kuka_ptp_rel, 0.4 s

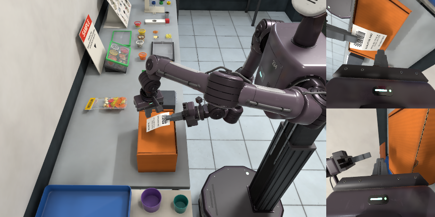R joints 6 12 -67 109 69 -28 -96, 496 -5 219, 97 2 -25, -25 -1 -97, 0. L joints 108 6 -119 69 -61 27 90, 586 2 251, 5 -14 -99, 92 38 0, 0. Torso joints 819. Base. Camera 541 783 1078, -2 -70 -71, -100 1 2

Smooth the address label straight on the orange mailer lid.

R: PTP_REL {A1 0.33, A2 -0.13, A3 0.32, A4 -1.41, A5 -0.95, A6 0.12, A7 1.38}
R: GRIP(0.1)
L: PTP_REL {A1 -0.02, A2 -0.21, A3 -0.05, A4 -0.35, A5 -0.03, A6 0.16, A7 -0.09}
L: GRIP(0.3)
